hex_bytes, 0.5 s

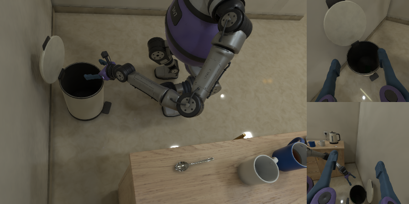R -85 362 964, -10 7 -99, -98 17 11, 100. L -103 940 634, -69 60 40, 50 0 87, 100. Camera 1492, 18 87 45, 98 -20 0

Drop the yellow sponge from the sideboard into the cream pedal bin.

done
